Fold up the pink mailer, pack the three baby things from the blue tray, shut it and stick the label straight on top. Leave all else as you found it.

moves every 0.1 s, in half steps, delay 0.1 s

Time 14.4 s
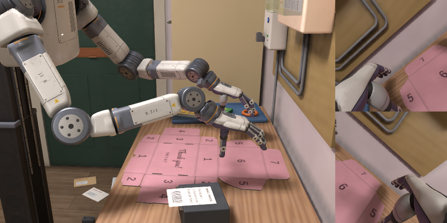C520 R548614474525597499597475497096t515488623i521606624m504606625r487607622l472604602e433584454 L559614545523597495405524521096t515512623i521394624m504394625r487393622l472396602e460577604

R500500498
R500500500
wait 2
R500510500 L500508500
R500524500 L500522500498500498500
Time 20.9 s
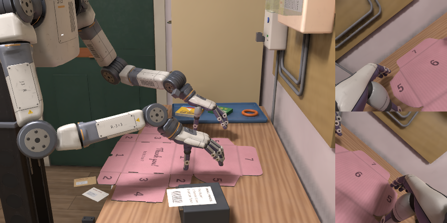C520 R519629485524597501597476497092t515491624i521597625m504599625r488598622l472599605e407593454 L535628554515598486404518521096t515512623i521394624m504394625r487393622l472396602e440584618

R394498556504496502500m500497500e415504510 L477484556471508527500
R394500556504496502500i500501499e412500514 L477486556471508527500
R394500556504496502500t500501500i500499500m500499500 L475486556471508529500
R394498556504496502500t500516502i500491501m500495500 L475486556471506529500
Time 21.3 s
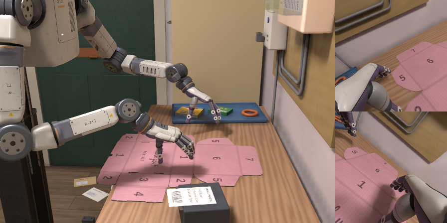C520 R497629496522597504597478499085t515496625i521595625m504596625r488597622l472597606e389594456 L529625565496594467403505523096t515512623i521394624m504394625r487393622l472396602e440575634

R394498556504496502500t500503501i500498501m500499500 L475486556471506527500
R396498554504496502500t500509501i500496501m500497500 L475488554471506527500
R396500554502496502500t500492498i500506499m500503500e414478522 L475488554471508529500
R407508551502496502500 L475488552471508529500
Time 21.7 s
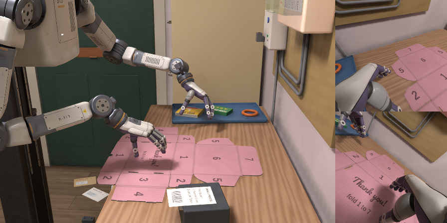C520 R476629507521598506598479501074t515504627i521591627m504594626r488597622l472597606e371591461 L523622575477583450404491528096t515512623i521394624m504394625r487393622l472396602e439567643

R421518545 L477488548471506527500
R442530537502500500500 L481496530471504525500
R457538530500500496500e467484509 L485502513471502527500
R472534517501500488500e481488492 L488508497471500527500
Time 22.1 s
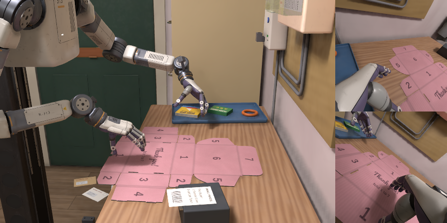C520 R461631516520598508598479502084t515498625i521596625m504596626r488597622l472597606e356586465 L518619584463568437408481534096t515512623i521394624m504394625r487393622l472396602e438566644

R483528506502500482500e478488494 L493510487471498525500
R488520501502502478500e478486498 L494512483471496525500
R490516499500502476500e482488498 L491514485473496526500
R492514499500502478500e482490504 L491514485473496526500
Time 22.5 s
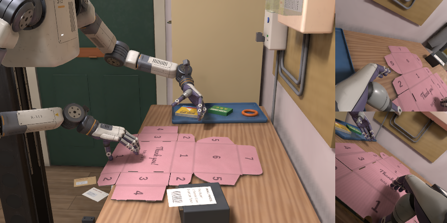C520 R455637519531595508595469501083t514498625i521596625m504596626r488597622l472597606e352584465 L516620582452543424413471539096t515512623i521394624m504394625r487393622l472396602e440571639

R496514500500502480500t501498499 L492514479473496526500
R498510500501500486500 L493508463476498522500
R500506500501500492500 L491504443478498520500
Rt502498500 L490496421480498516500
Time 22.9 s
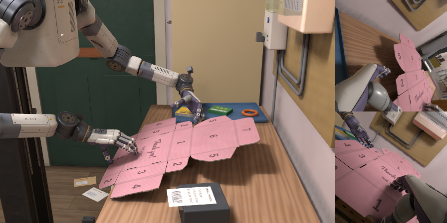C520 R454639519543590508590456501084t514498624i521596625m504596626r488597622l472597606e349582466 L514622577448519417417465543096t515512623i521394624m504394625r487393622l472396602e443575632

R502502498500500502500 L489492405482498516500
R504502500499500510500 L491490403485498513500e497522464
R506502501500500520500 L492492411487498511500e499518466
R510502501501500528500 L496494439489498507500
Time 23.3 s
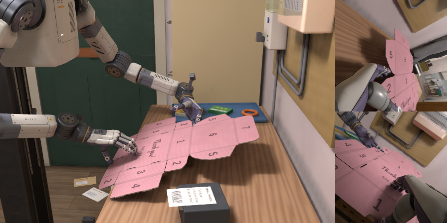C520 R454639519542591508591458501085t516496624i521596625m504596626r488597622l472597606e349582466 L512620559448503415421462547096t515512623i521394624m504394625r487393622l472396602e443580624

R510504501501498532500t500499500i500501500m500501500r500501500l500501499 L495492467494500501500
R508510501501496534500t499499500m501501500 L491480491495502489500
R506514501501496532500t498497500i500504500m501504501r500504500l500503499 L484464500496504478500i502502501
R500520502502496524500t498497500m502504502l501501500 L473452505495506469500i503504502
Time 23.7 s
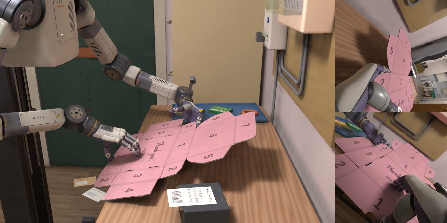C520 R456638519524597509597476501088t517495624i521597625m503598624r488598622l472598605e355586464 L511617551449498414421464548096t515512623i519391623m504393625r487393622l472396602e442582621

R494524501500496516500t499497500i500503500m502506503r500505500l501502499 L463448507497506464500
R492528501t500498500i500503500m503506503r500505500l500503499 L449456507500506460500i504505502
R490530501t500497499i500504499m503507503r500507500l499504498 L439466508502506460500m502504501
R492532501503498510500t500497499i500503499m504507503r500507500l499504498 L435482508506506462500i504504502
